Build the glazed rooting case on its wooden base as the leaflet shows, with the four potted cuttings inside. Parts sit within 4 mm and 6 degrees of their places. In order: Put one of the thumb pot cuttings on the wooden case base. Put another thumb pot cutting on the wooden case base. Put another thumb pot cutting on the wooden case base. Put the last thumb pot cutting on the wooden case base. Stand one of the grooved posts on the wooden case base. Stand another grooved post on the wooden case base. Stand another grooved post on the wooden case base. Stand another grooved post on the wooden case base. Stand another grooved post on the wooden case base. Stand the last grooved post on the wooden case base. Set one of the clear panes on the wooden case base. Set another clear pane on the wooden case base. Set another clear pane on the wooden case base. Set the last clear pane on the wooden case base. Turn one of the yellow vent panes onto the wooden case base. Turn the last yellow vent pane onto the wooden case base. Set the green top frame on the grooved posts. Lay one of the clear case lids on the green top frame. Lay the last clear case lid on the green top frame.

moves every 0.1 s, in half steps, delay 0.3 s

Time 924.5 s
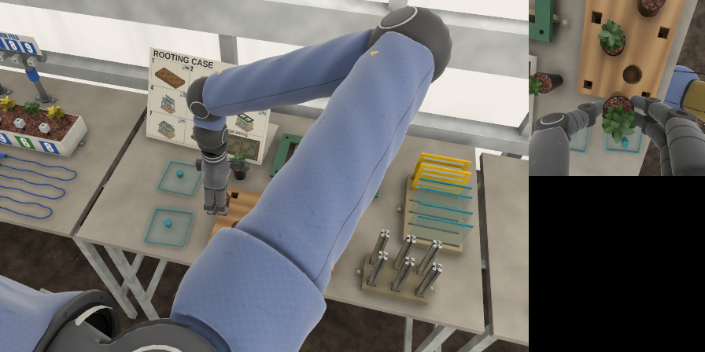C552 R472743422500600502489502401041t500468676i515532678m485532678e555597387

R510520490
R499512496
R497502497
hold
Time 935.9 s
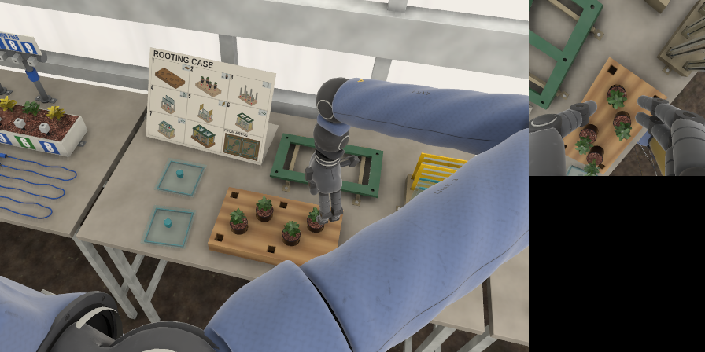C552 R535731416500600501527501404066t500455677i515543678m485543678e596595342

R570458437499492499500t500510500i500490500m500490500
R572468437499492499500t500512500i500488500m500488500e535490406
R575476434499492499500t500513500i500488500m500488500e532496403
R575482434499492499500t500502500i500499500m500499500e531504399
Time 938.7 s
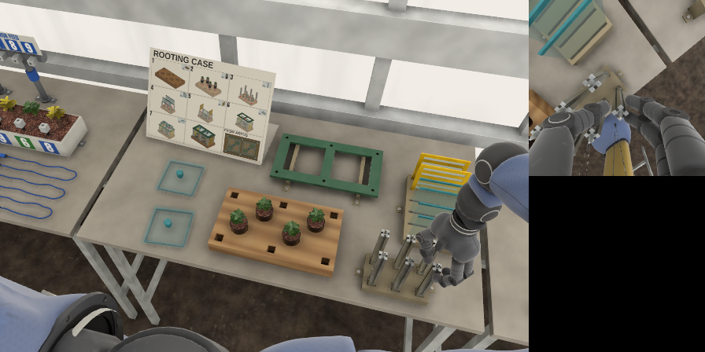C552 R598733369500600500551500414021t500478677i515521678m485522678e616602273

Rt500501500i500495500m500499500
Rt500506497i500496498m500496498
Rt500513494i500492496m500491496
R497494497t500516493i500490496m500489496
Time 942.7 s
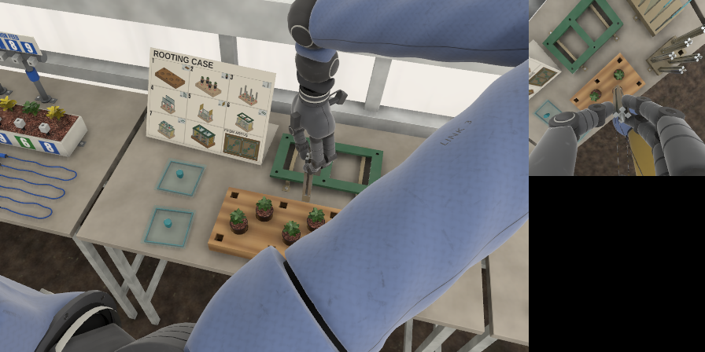C552 R518689418501600499550499414011t500484676i515517677m485518678e583558347

R411532551
R412538550500500500500
R414542552e430532577
R417546549
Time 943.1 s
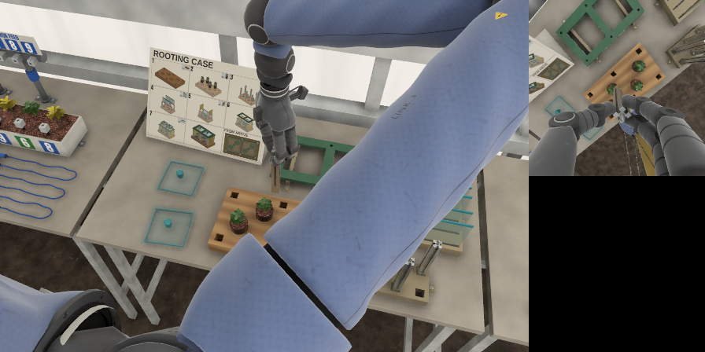C552 R499696429501600499550499414011t500484676i515517677m485518678e571564365

R422552543
R432558539
R450560528
R467554518
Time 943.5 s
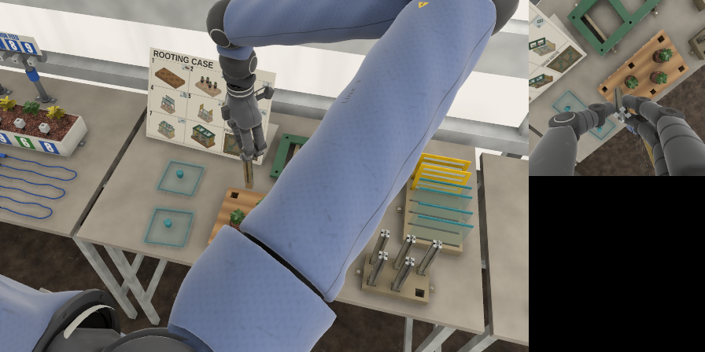C552 R481707440501600498550498414011t500484676i515517677m485518678e555571381

R483540505
R494526500
R497512497e496508504
Re499502501
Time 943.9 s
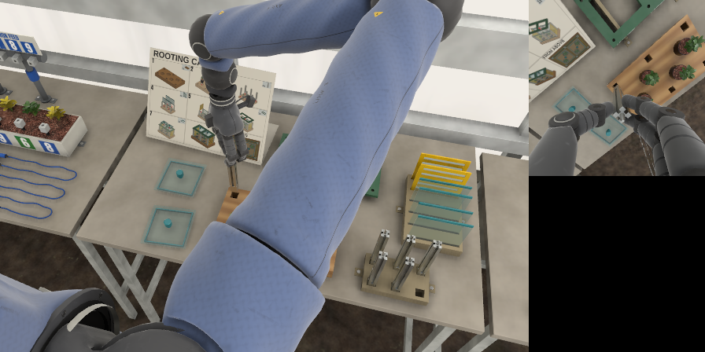C552 R474719445501600498550498414011t500484676i515517677m485518678e548580389

hold
hold
R497512503497500500500
R497526506496502501500
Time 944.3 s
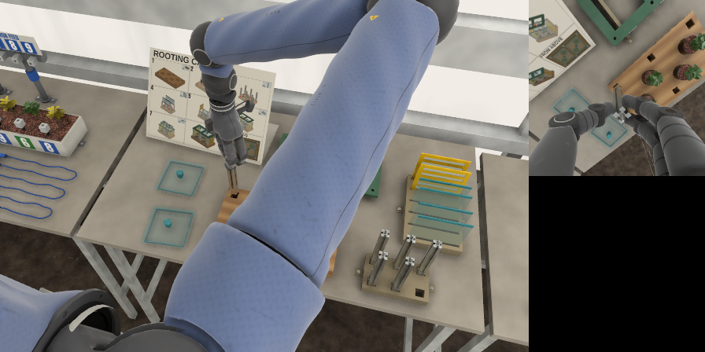C552 R474721445501600499550499414011t500484676i515517677m485518678e547581389

R497528503
R499518501
R497508497
hold
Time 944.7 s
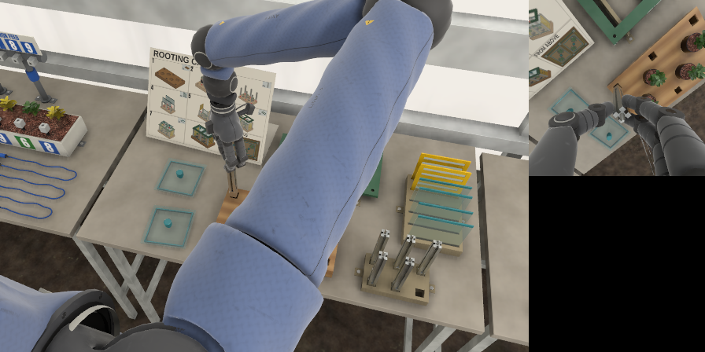C552 R474726446500600497550497413011t500484676i515517677m485518678e546585390

hold
hold
R497512500
R497526500
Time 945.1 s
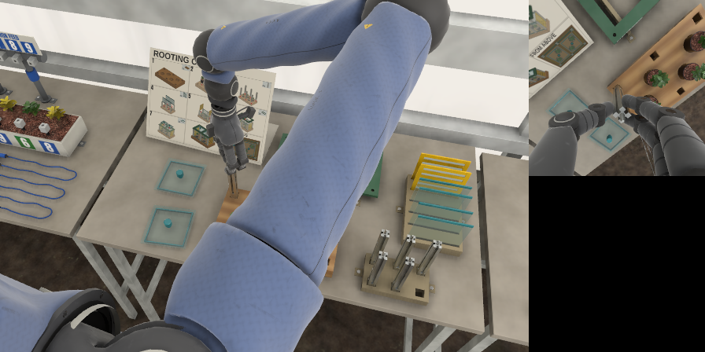C552 R474727445500600497550497413011t500484676i515517677m485518678e546586390

R497526497t500515494i500489496m500486495
R499518499t500511496i500491497m500490496
R499510499t500504499i500497499m500496499
Rt500499500i500501500m500501500
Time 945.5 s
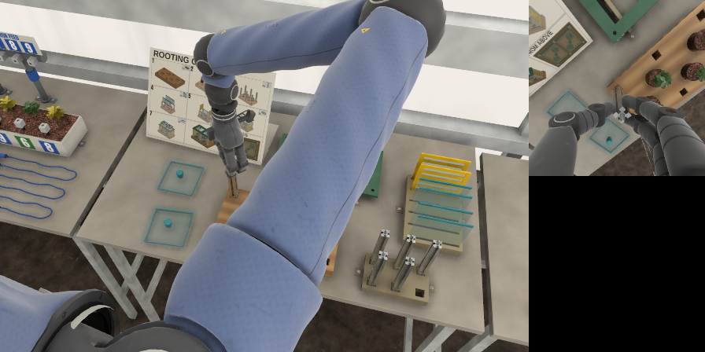C552 R473731446500600497550497413011t500484676i515517677m485518678e546589391

Rt500498500i500502500m500502500
Rt500497500i500503500m500503500
R499502499t500496500i500504500m500504500
Rt500491500i500508500m500508500
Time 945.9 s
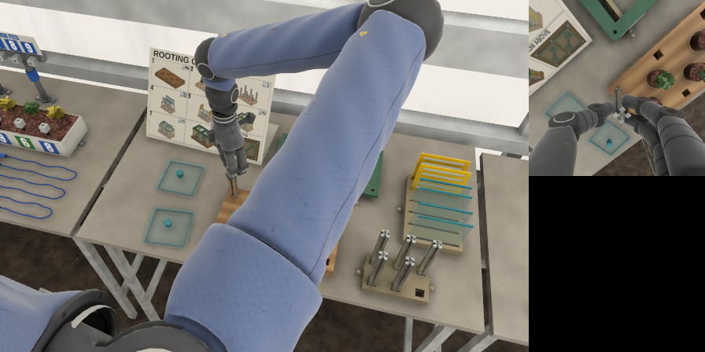C552 R474733446500600497550497413015t500482677i515518678m485520678e546590391

Rt500493500i500505500m500505500
Rm500502500
R497496497
R497496497
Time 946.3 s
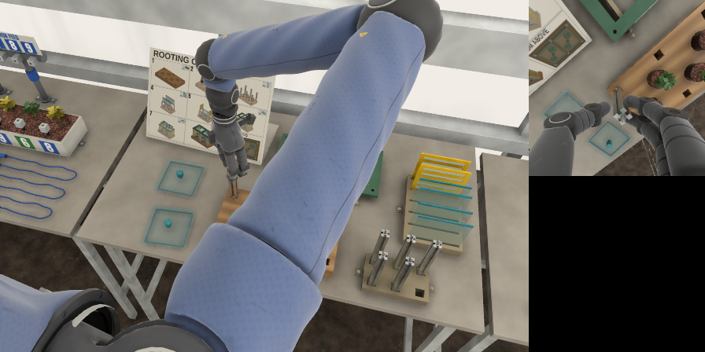C552 R474733446500600497550497413028t500474677i515525678m485526678e546590392

R497496497
hold
hold
R497474497
R497448497e504470493
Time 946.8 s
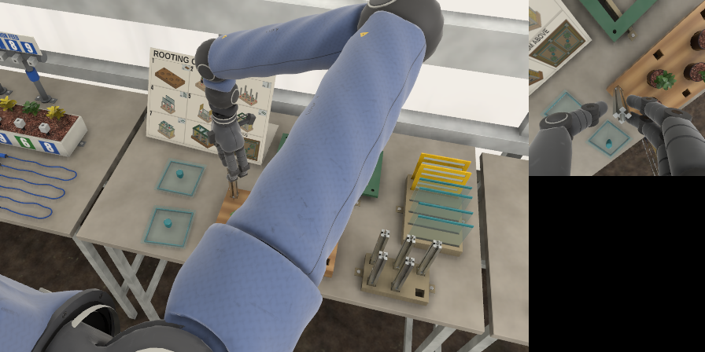C552 R474733445500600497550497413030t500473677i515525678m485526678e546590391

R497420500e503446489
R500402497500502500500
R515396486499510499500
R533402471499518499500
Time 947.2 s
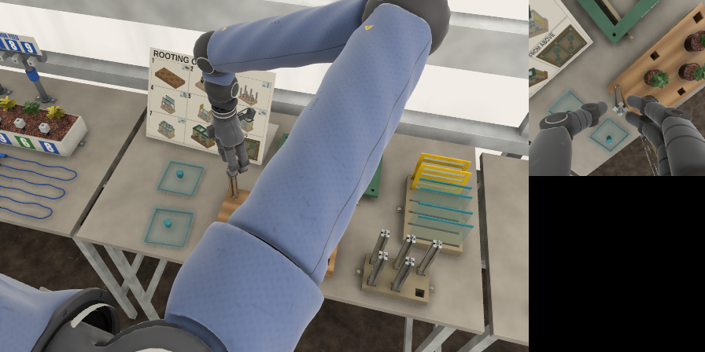C552 R474723445500600497550498413030t500473677i515525678m485526678e547583390

R555424456500526500500
R571446447500534500500e574474435
R578468440499538499500
R578480440499538499500
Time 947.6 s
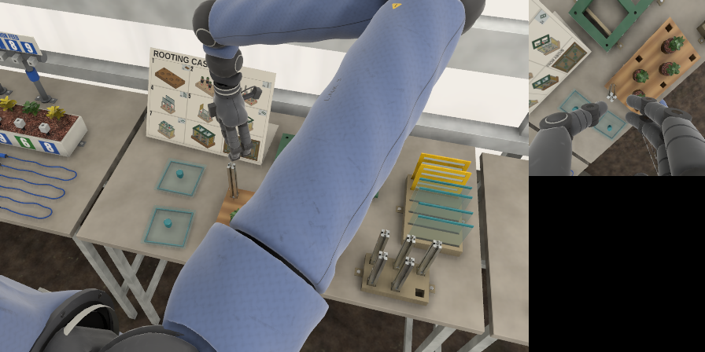C552 R481703440500600498539498408030t500473677i515525678m485525678e557571380

R575490440499538499500
R577494441500538497500e568506430
R577500438500538497500e566508427
R577502438499536499500e566516424
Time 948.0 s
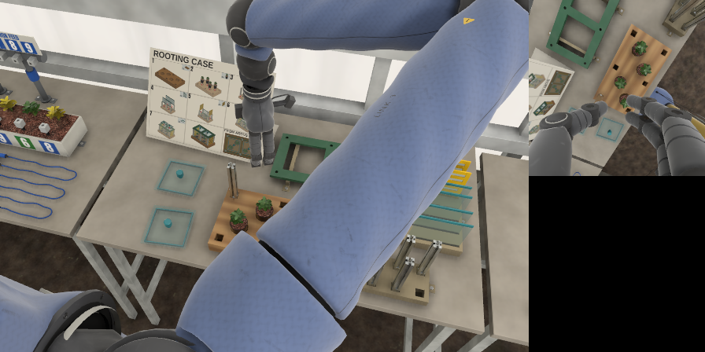C552 R498699428500600498511498401030t500473677i515525678m485525678e574570365

R575506440499536499500e563518421
R577508441501538499500e559522419
R578512440501538499500e557522415
R577510441499538499500
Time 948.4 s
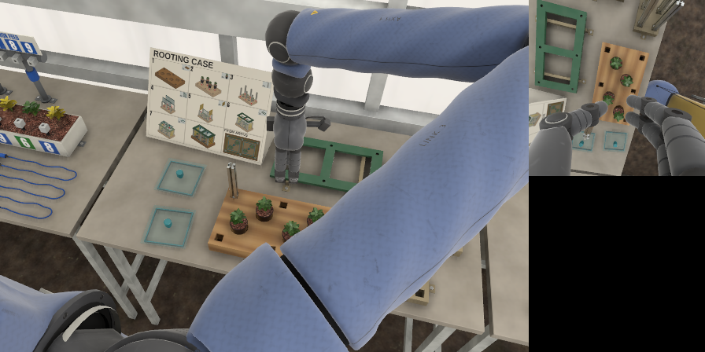C552 R516700415500600499483499401030t500473677i515525678m485525678e588572348

R575510440499538499500
R577510441501538499500
R575512440501538499500e544526404
R575514440499536499500e539522405
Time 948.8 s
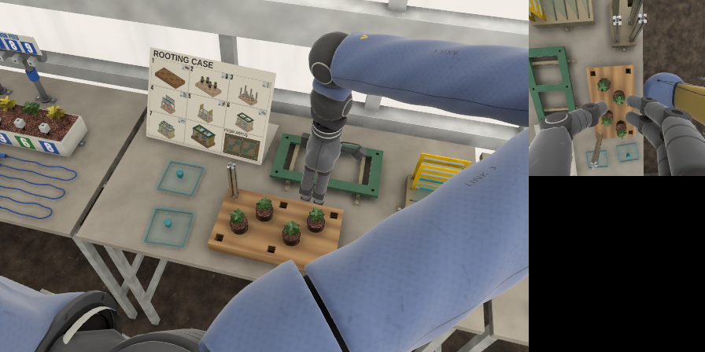C552 R534703403500600499456499410030t500473677i515525678m485525678e600576329

R577516441499536499500e535530406
R577520441500538497500e534534402
R574524441501538499500e528536402
R571530444501534499500e521536411
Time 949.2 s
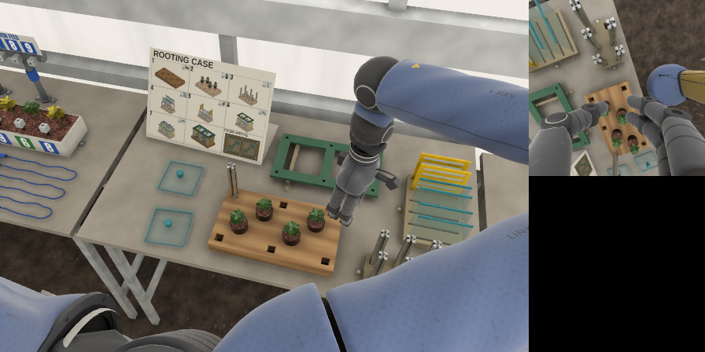C552 R551706390500600500433500426030t500473677i515525678m485525678e609582309

R558536453499528499500
R539538468499520499500
R519534482501512499500
R504524493501504499500
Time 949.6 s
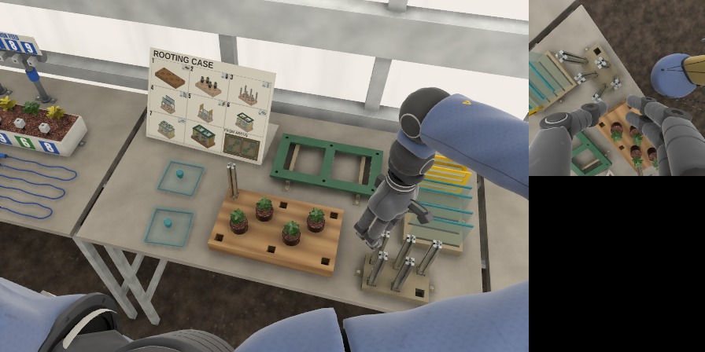C552 R567713379500600500416500445030t500473677i515525678m485525678e614589291

R499510499
hold
hold
hold
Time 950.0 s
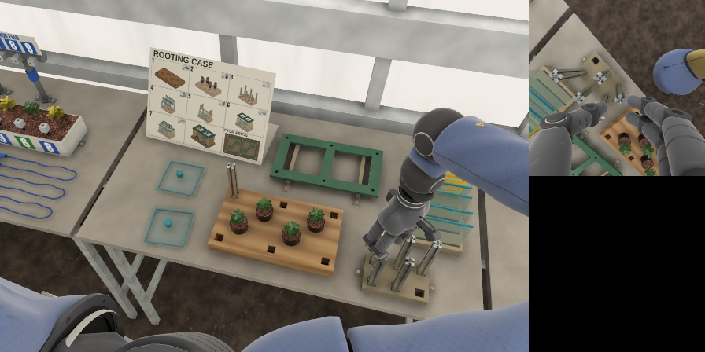C552 R570719377500600501414500450030t500473677i515525678m485525678e615592288

R496518496e500520503
R496540496e501536504
R497554494
R497554497t500504500i500497500m500496500e501532507
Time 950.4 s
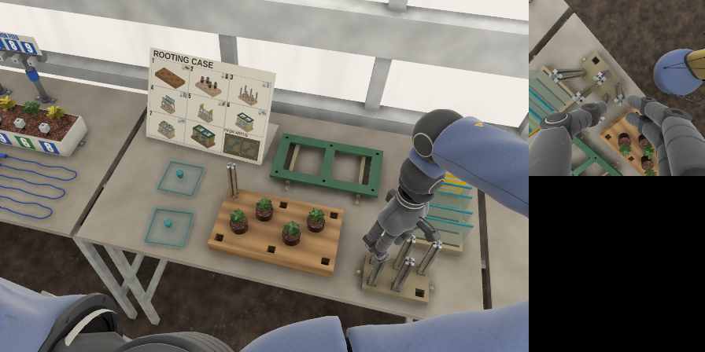C552 R570721376500600501414500450030t500473677i515525678m485525678e615593288

R496542498t500505500i500496500e501528504
R496526498t500505500m500496500
R497510497t500505500i500496500m500496500
Rt500505500i500496500m500496500
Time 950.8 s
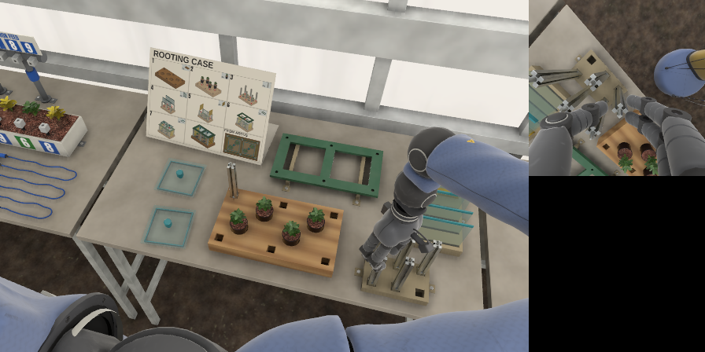C552 R570732376500600500414500450025t500476677i515523678m485523678e615600291

Rt500505500i500496500m500496500
Rt500505500i500496500m500495500
Rt500500499i500496501m500501500
Rt500502499i500501500m500499499
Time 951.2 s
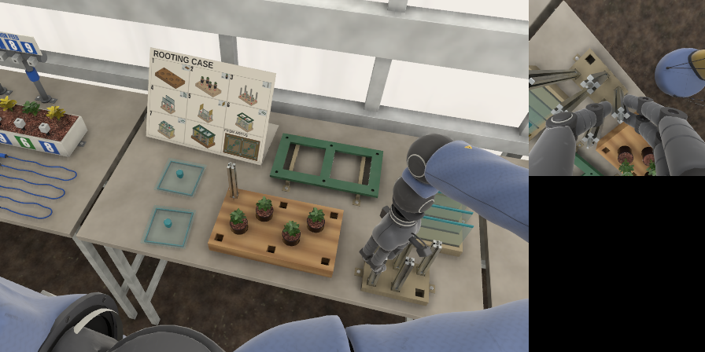C552 R570734376500600501414500450015t500481677i515519678m485520678e615601290

Rt500508497i500497498m500494498
Rt500514495i500493497m500489497
R496486498i500492497
R496466498i500492497
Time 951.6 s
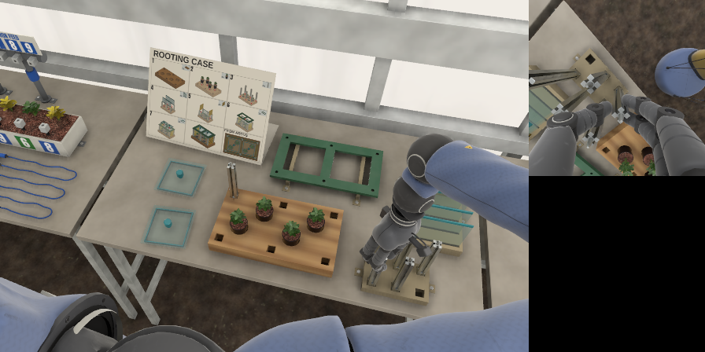C552 R570734376500600501414500450014t500482677i515518678m485520678e615601290

R494438500t500511496m500489496
R493414501
R480402505t500512495i500491497m500488496e497470494
R461402512t500514494i500490496m500487495e495464513
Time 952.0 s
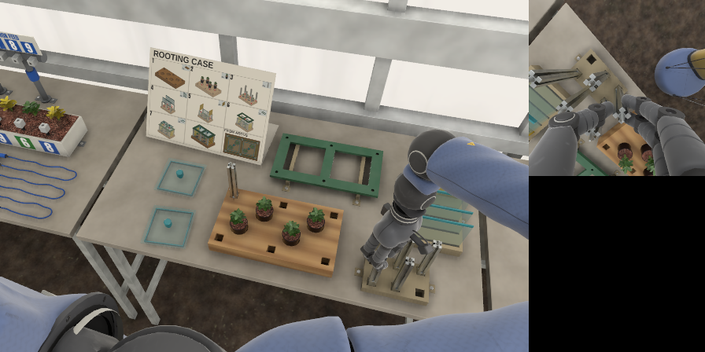C552 R569728376500600501414501450011t500484676i515517677m485519678e615599288

R439414520497500500500t500516493i500489496m500486494e492464538
R423428526e490464554
R412444529t500515493
R404452530499500501500m500486495e481466576
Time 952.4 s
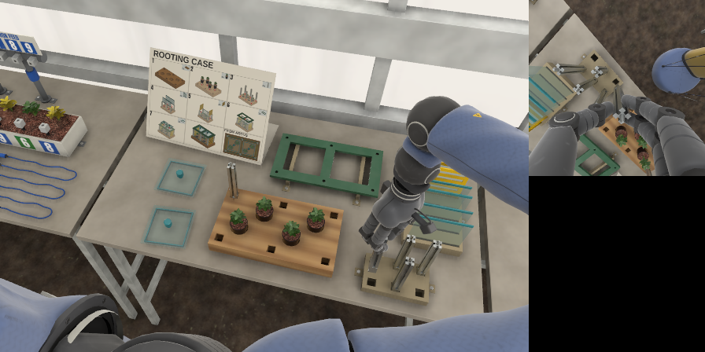C552 R562708378500600501414501450011t500484676i515516677m485519678e614592290

R402464530e474448583
R400470531e467448590
R399474530e467462587
R397478531e465476585
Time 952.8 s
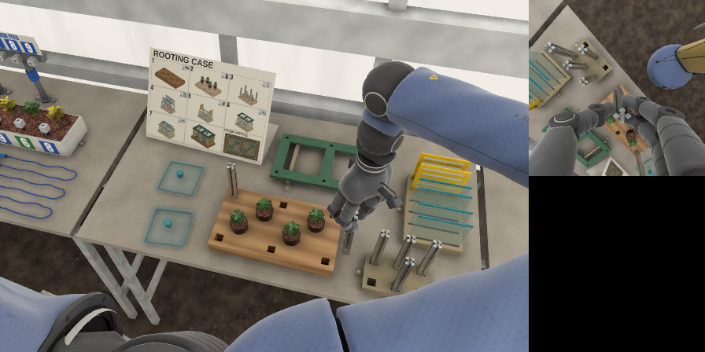C552 R543698385500600500414500450011t500484676i515516677m485519678e609582307

R397482531500500503500e461484587
R397486531e458486587
R399488533500500503500e452486586
R397490531e448488585
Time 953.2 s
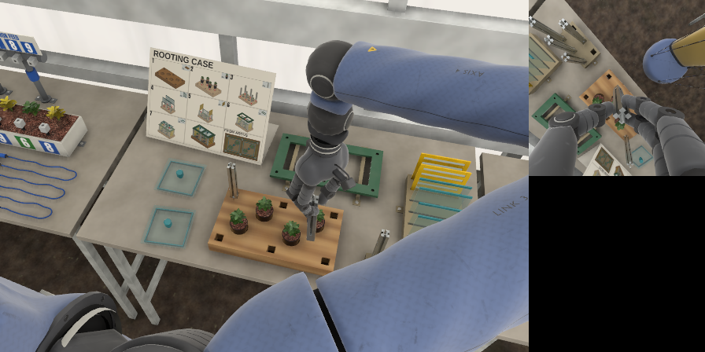C552 R521694392500600500414500450011t500484676i515516677m485519678e600575328

R397488531e446490582
R397492531e443494582
R397502531500500503500e440502582
R397514531e437512582
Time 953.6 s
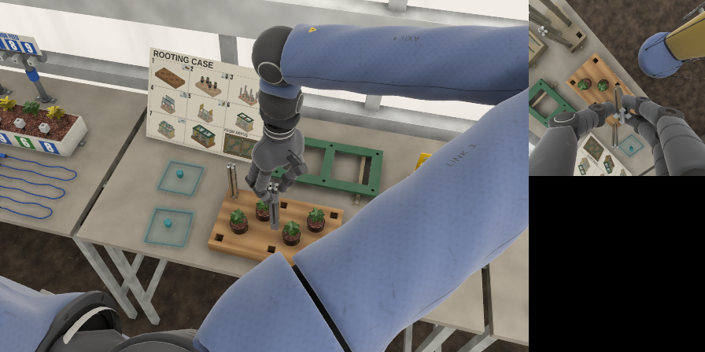C552 R499692399499600500414499450011t500484676i515516677m485519678e587571349

R406530529e440526576
R414548526e442538572
R430566519e453552561
R449580516e462560550
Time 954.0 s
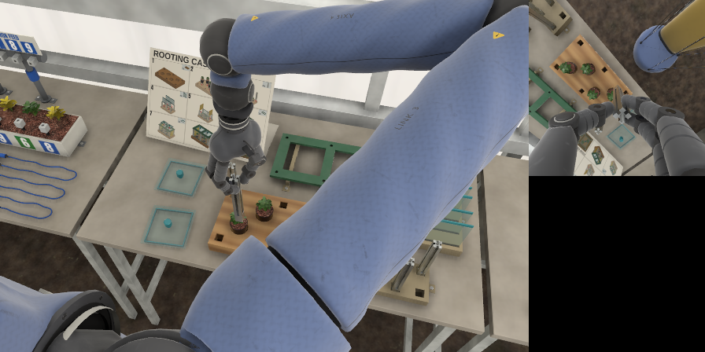C552 R478696406498600499414498450011t500484676i515516677m485519678e572572368

R469580508e481562532
R483570502e491558520
R493552498e504544507
R496536496501500501500e504530502
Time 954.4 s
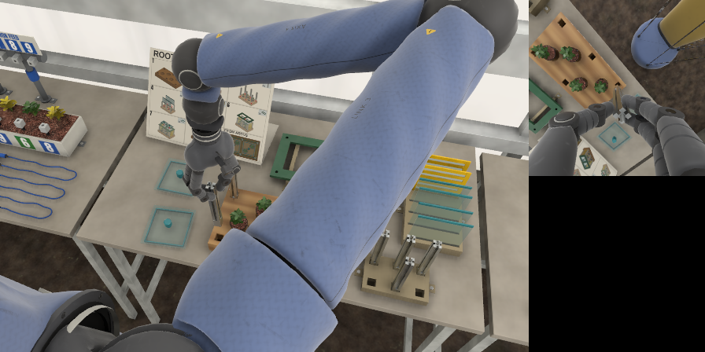C552 R466712409498600499414498450011t500484676i515516677m485519678e561583380

R497518497
Rt500512495i500491497m500487495
R499498499t500509497i500493498m500489496
Rt500511496i500492497m500488496
